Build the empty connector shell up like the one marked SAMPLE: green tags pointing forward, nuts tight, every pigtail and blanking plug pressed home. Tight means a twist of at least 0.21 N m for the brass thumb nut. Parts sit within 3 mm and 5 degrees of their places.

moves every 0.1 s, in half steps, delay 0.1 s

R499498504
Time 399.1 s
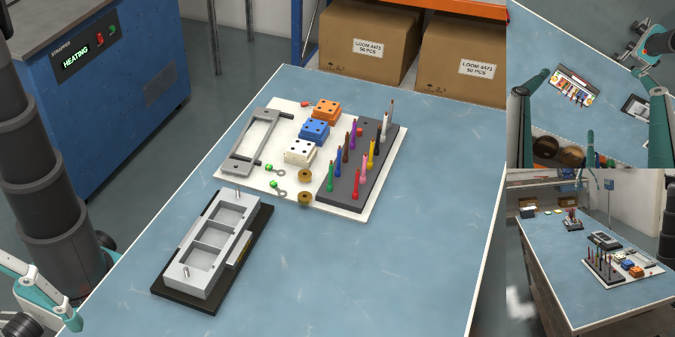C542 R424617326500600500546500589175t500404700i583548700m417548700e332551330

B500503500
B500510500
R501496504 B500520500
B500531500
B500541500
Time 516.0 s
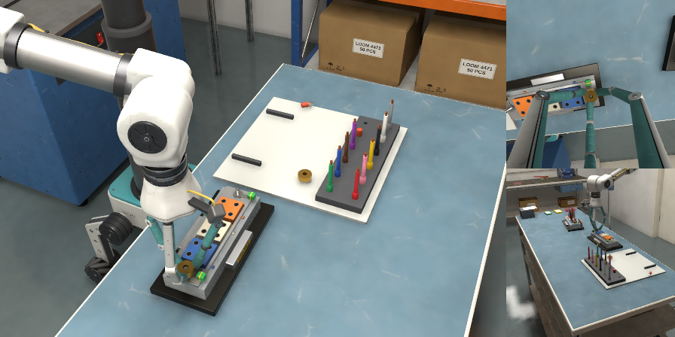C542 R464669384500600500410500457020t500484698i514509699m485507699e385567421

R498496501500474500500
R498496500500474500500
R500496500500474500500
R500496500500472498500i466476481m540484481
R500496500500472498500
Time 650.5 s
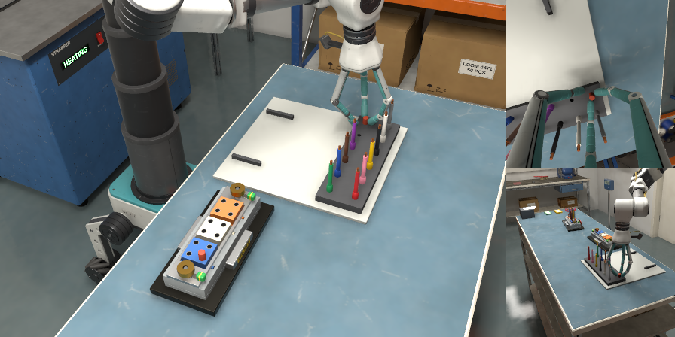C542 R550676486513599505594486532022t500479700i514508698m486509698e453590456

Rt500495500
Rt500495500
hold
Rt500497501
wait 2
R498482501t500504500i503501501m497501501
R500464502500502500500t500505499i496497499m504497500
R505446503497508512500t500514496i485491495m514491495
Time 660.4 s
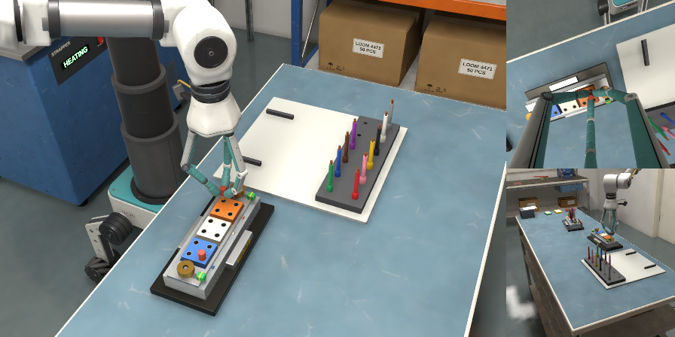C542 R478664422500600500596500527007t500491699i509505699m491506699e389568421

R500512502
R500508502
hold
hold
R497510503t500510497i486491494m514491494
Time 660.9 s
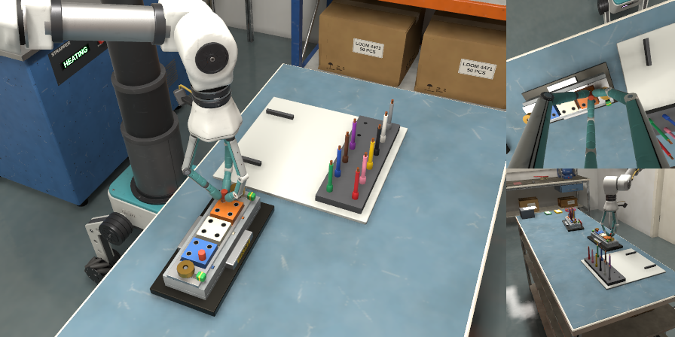C542 R478666422500600500596500527007t500491698i509505699m491506699e389569421

R495518503t500517494i476486489m523486489
R493526502t500523491i469482484m530482484
R495532503t500524490m530482484
R495528503i469483484
hold
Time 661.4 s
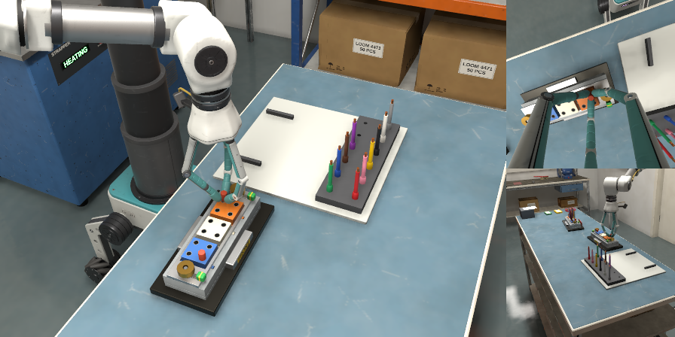C542 R478668422501600500596499527005t500491698i508504699m492505698e389569421

R497510503
R497498503
R497492503
hold
R497494503500500500500
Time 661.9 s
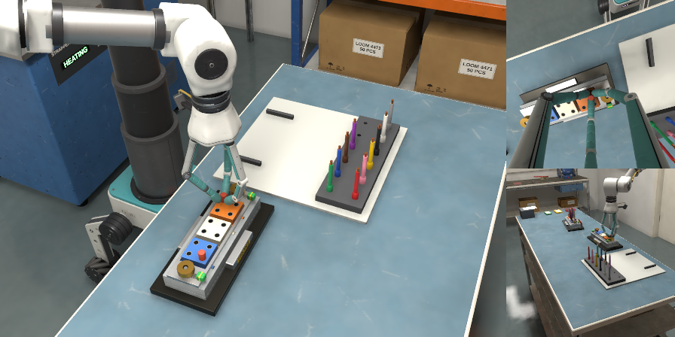C542 R477668422500600500596500527005t500492698i508504699m492506699e389570421

hold
hold
Rt500517493i476486489m523486489
Rt500506498i492495497m508495497
Rt500499500i501500500m499500500
Rt500499500i501500500m499500500
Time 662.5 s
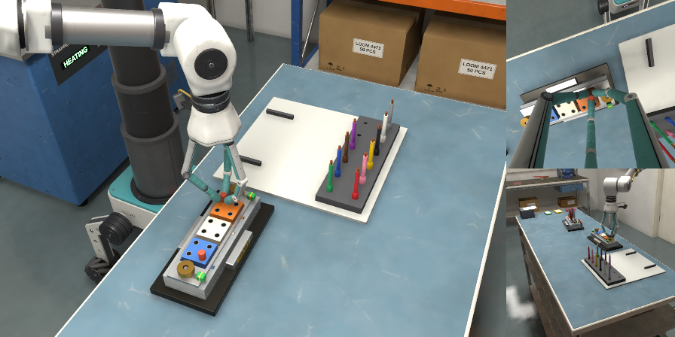C542 R477668422500600500596500527006t500491698i509505699m492506699e389569421

Rt500499500i501501500m499501500
Rt500498500i501501500m499501500
Rt500497499i502501499m498501499
Rt500498499
Rt500498501i502501500m498501500
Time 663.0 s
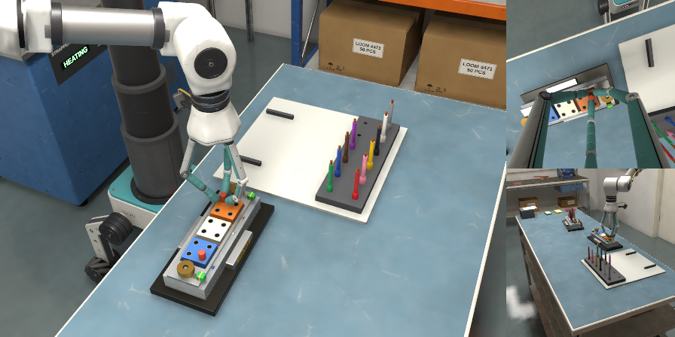C542 R477668422500600500596500527014t500487698i512507699m489508699e389569421

Rt500498502i502501501m498500501
R500494502t500498502i502501501
R500474502t500498500m499500500
R503450505t500499500m499500500
R525434516
R549432535
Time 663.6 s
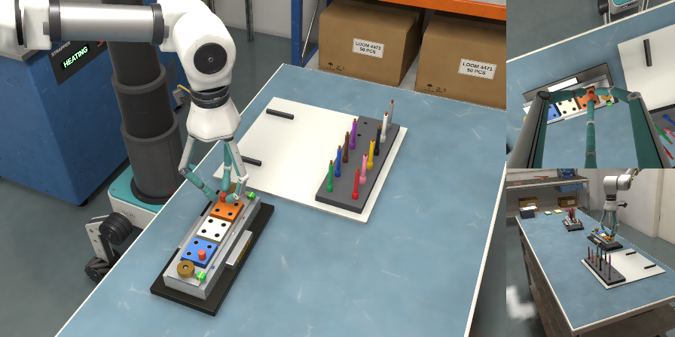C542 R477665422500600500596500527019t500484699i514508700m486508699e389568421

R584442552
R609456566500502500500
R624470576e620534521
R629480577e629532529
R629488579500502500500e631526536
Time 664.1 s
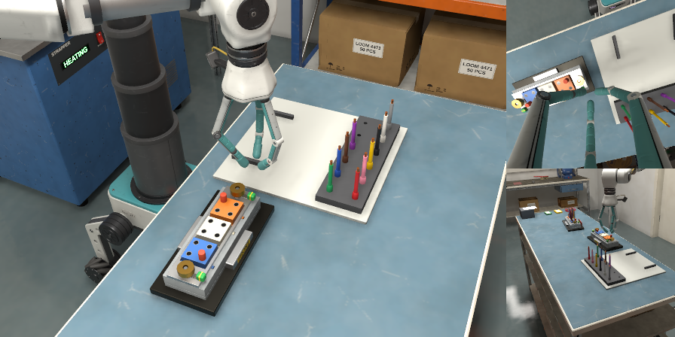C542 R495654432500600500596499526020t500484700i514508700m486508699e404572422

R629492577
R629496579498502500500
R627498577498502500500
R614506571
R597514559
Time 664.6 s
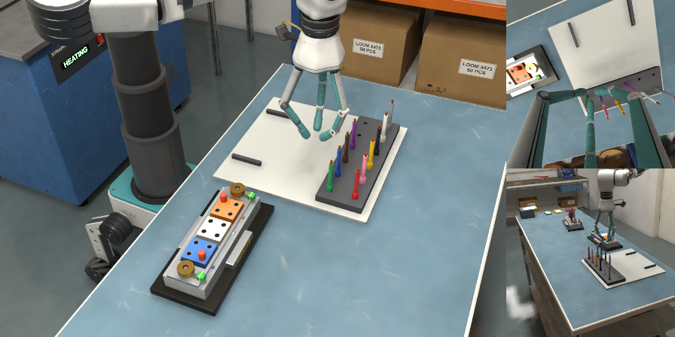C542 R526653450500600501597500525020t500484700i514508700m486508699e438578435

R560526539
R532532520
R508528508
hold
hold
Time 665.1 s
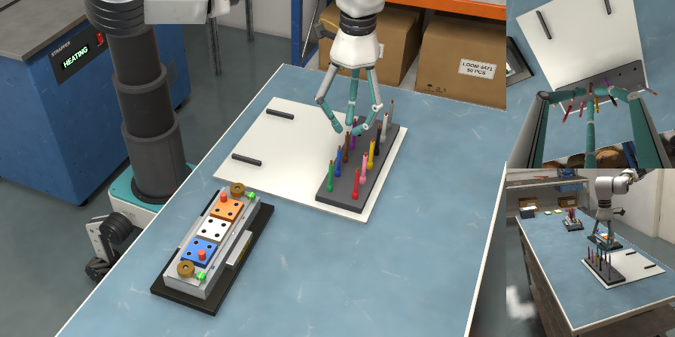C542 R536658456499600500597500525020t500484699i514508700m486508699e446580441

R500500502
hold
hold
hold
R497506503500502500500t500503500i497499500m502499500
R497514503t500505500i495498500m504498500
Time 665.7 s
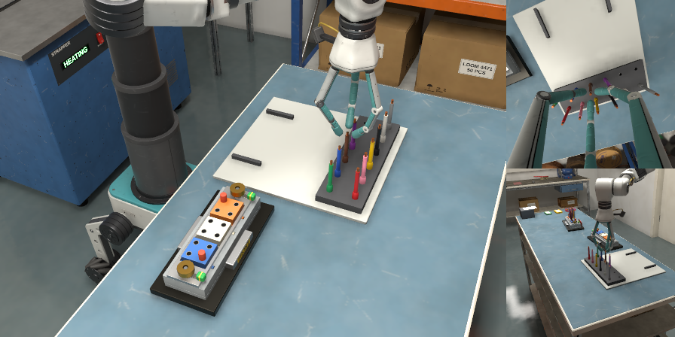C542 R536659456500600500597500524018t500485700i514508700m486508699e445580442

R499516504t500505500i495497500m504498500
Rt500505500i495497500m504498500
Rt500505500i495497500m504498500
Rt500505500i495497500m504497500
Rt500501500i499499500m501499500
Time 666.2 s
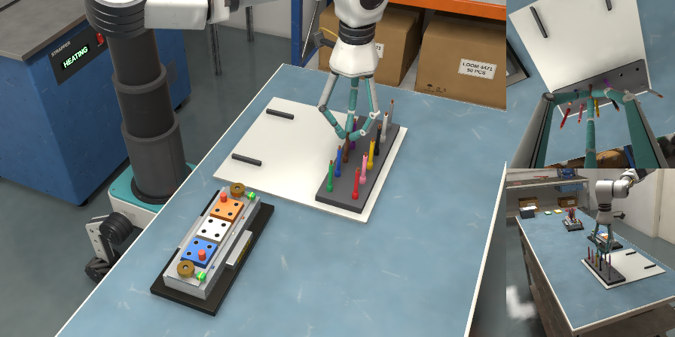C542 R536662456500600500597500524004t500492700i507504700m491505700e446581442

R498492501t500503498i495497497m504498498
R498470501
R498440501t500503499i496498498
R493400496e495458472
R481376487
R456384462
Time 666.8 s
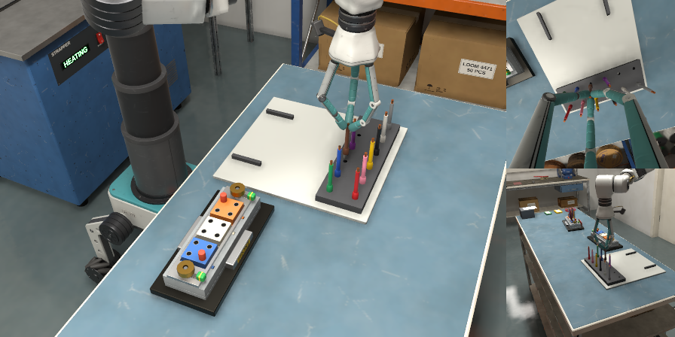C542 R536654455500600500597500524002t500493699i505503699m492505699e445578440

R425416438
R399456416
R384484404500498502500
R377500396
R377504396e372474452
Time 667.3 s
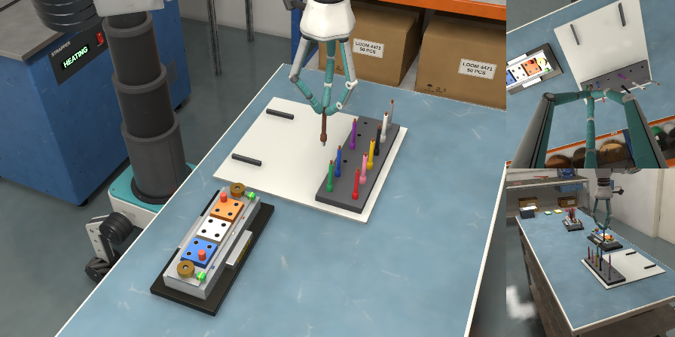C542 R518638440500600500597500524002t500493699i505503699m492505699e424570426

R377504396502498500500e372466458
R377504396e375460465
R375504395
R376504393500498502500
R375504395
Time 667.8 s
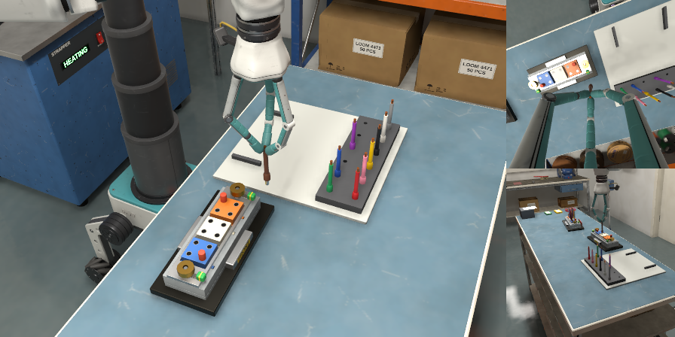C542 R494639419500600500597499525002t500493699i505503699m492505699e402564419

R379504396i498499499m504497498
R386512404500498500500
R400520414
R432532442
R462540470
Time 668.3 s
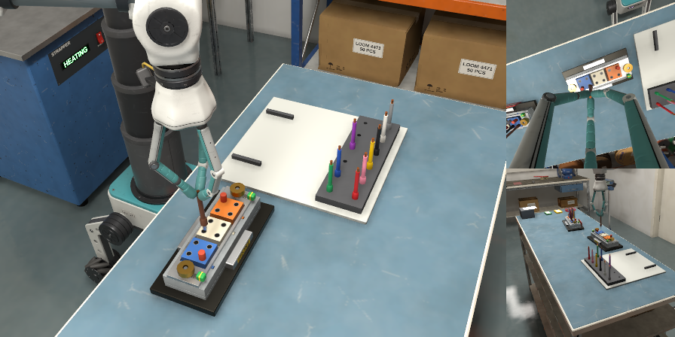C542 R469642397500600501596500527002t500493699i506503699m492505699e380555418

R487534493
R496520499
R500506502
hold
hold
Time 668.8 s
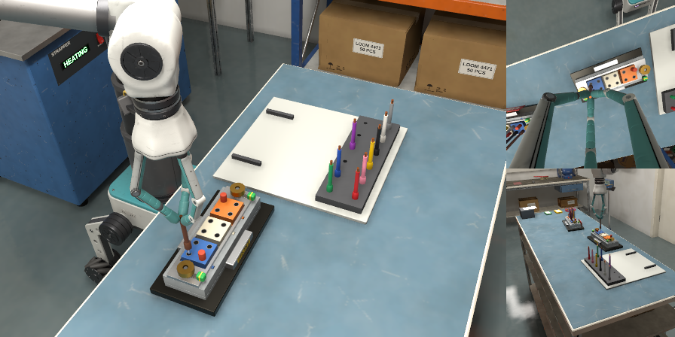C542 R464648392500600501596500527002t500493699i506503699m492505699e378556419

hold
R499496506
R496496507
hold
R497498505
R499502504
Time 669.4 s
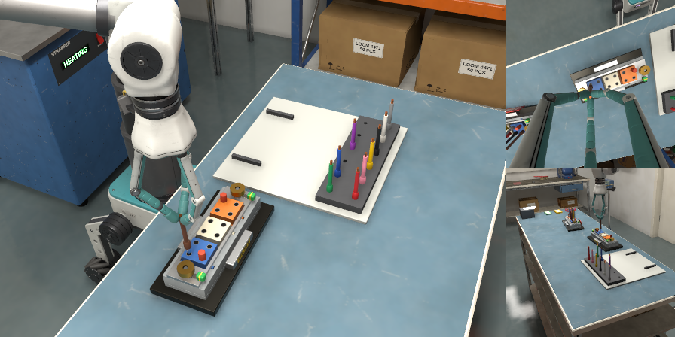C542 R464648393500600500596500527002t500493699i506503699m492505699e378555419

R499508504
R499512504
R499512504
hold
R499504504
